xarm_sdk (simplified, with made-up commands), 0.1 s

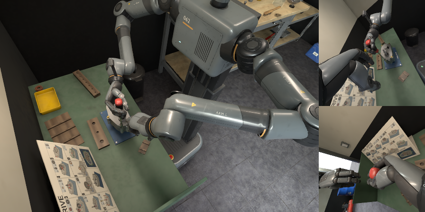R 487 12 1151, -10 100 0, 90 9 -42, 2, tips 17 38 124, 24 56 124, 6 57 125, -14 67 121. L 492 140 1164, 0 -1 -100, -22 97 -1, 58, tips 16 -9 124, 27 -84 125, 6 -84 125, -13 -40 67. Base. Camera 698 393 1807, -42 -39 -82, -77 62 10
right.set_servo_cartesian([486.8, 12.4, 1150.7, -90.7, -65.2, 6.1])
right.set_gripper_position(18)
right.move_thumb(16.6, 38.0, 123.6)
right.move_index(24.3, 56.3, 124.3)
right.move_middle(5.6, 56.7, 124.5)
right.move_ring(-14.4, 67.1, 121.3)
left.set_servo_cartesian([491.6, 140.3, 1164.3, -179.6, 0.0, -167.0])
left.set_gripper_position(511)
left.move_thumb(16.4, -9.4, 123.5)
left.move_index(26.9, -83.5, 124.9)
left.move_middle(5.6, -83.6, 124.7)
left.move_ring(-13.1, -40.3, 66.9)
base.move(0.0, 0.0, 0.0)

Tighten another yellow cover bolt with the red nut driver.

right.set_servo_cartesian([486.9, 12.6, 1150.7, -90.6, -65.0, 6.1])
right.set_gripper_position(27)
right.move_thumb(16.7, 37.2, 123.6)
right.move_index(24.1, 55.6, 124.3)
right.move_middle(5.6, 57.1, 124.5)
right.move_ring(-14.4, 66.8, 121.3)
left.set_servo_cartesian([491.7, 140.3, 1164.2, -179.6, 0.0, -167.0])
left.set_gripper_position(515)
left.move_thumb(16.5, -9.1, 123.5)
left.move_index(27.4, -83.7, 124.9)
left.move_middle(5.6, -83.8, 124.7)
left.move_ring(-13.2, -40.3, 67.0)
